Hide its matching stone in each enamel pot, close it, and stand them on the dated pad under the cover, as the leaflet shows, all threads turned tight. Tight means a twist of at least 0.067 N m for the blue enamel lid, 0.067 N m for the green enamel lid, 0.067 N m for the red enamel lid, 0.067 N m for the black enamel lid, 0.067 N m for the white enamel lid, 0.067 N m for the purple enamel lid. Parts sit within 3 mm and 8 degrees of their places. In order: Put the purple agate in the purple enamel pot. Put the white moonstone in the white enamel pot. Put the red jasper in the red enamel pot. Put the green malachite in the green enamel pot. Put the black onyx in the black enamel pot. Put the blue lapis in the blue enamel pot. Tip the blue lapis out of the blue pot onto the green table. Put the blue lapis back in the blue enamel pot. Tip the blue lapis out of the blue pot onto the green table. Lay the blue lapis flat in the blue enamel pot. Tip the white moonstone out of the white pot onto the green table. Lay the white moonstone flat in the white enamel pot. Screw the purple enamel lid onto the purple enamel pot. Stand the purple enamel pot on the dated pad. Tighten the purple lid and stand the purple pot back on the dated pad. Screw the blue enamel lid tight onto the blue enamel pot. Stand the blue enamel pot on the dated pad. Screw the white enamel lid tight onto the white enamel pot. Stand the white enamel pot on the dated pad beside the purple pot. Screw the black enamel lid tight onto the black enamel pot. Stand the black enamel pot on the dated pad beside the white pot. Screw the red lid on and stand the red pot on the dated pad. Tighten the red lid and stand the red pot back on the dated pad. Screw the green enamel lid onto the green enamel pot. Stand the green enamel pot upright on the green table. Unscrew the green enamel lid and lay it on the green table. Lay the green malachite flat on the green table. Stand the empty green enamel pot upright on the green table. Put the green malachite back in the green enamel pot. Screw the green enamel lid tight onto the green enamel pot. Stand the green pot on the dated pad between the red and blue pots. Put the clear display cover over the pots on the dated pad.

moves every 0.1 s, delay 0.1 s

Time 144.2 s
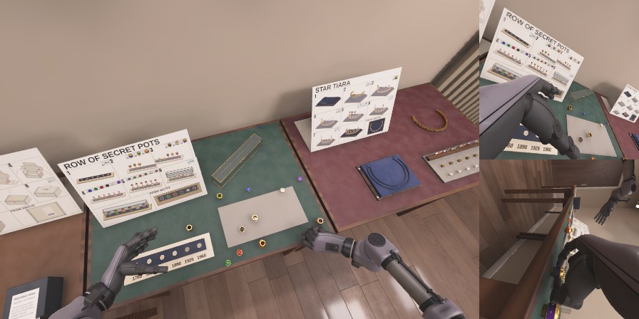C560 R565714296470559575405490470012t515527608i522563610m505545562r488543556l472540550e618631212 L443658270583543535548477415096t515512623i526395624m505394625r484394622l460398603e432641151 E483560

Rt500499500
Rt500494501i500505500m500500501
Rt500493500i501509499m500499505r500498505l500499504
Rt501496500i501507500m500498507r500497506
Rt500500499i500503500m500498507r500497507l500499504
Rt500502500m500500506r500499505l500499504
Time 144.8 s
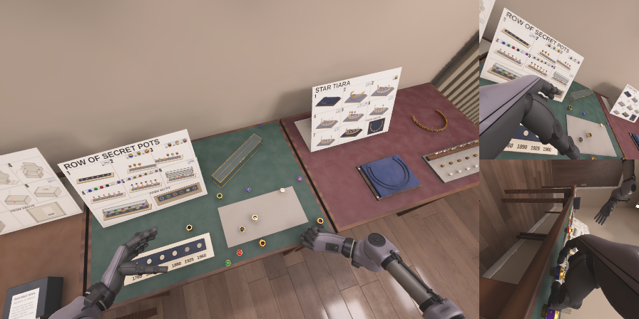C560 R565714296470559575405490470022t515520608i523571610m505544567r488541560l472539554e618631212 L443658270583543535548477415096t515512623i526395624m505394625r484394622l460398603e432641151 E483560

Rm500501504r500500504l500499504
Rm500501503l500499504
hold
hold
R501498498
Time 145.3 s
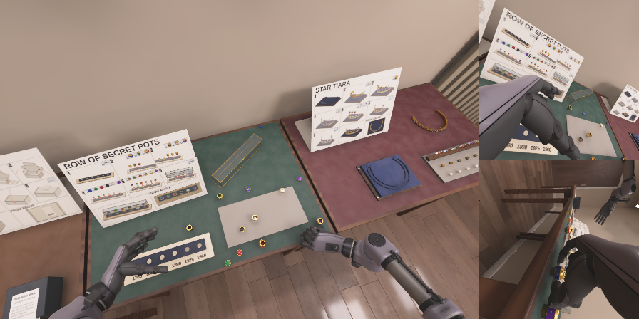C560 R565714296470559575405490470020t515522608i523571610m505544574r489540566l473538559e618631212 L443658270583543535548477415096t515512623i526395624m505394625r484394622l460398603e432641151 E483560

R502495496
R503490492
R504484490
R505478489
R505474490
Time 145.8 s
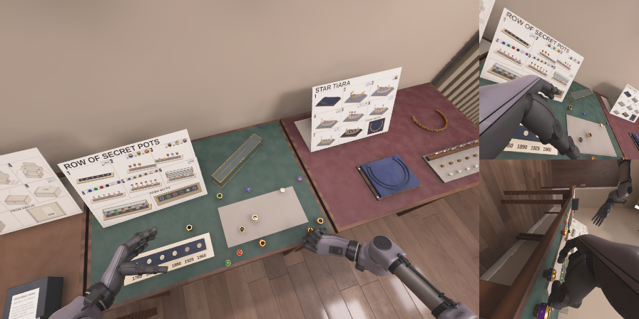C560 R567709293470559575405490470020t515522608i523571610m505544574r489540566l473538560e623626210 L443658270583543535548477415096t515512623i526395624m505394625r484394622l460398603e432641151 E483560

R504474492
R502478494
R500487497
hold
hold
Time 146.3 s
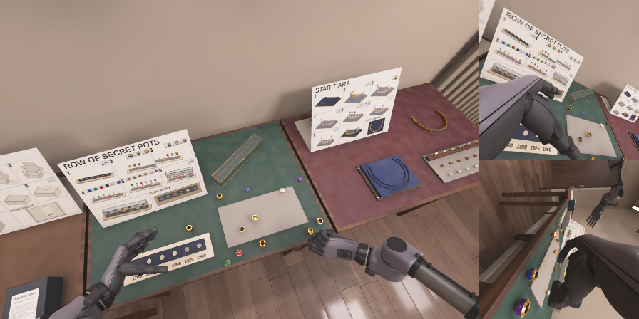C560 R568699289470559575405490470020t515522608i523571610m505544574r489540566l473538560e634613212 L443658270583543535548477415096t515512623i526395624m505394625r484394622l460398603e432641151 E483560

hold
hold
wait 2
R501503512494503500500t500503500i500496500 L499495505503499500500
R501506525488506500500t500504500i499495500 L498489511505498500500
R501507536484510500500i499495500 L496484516507498500500
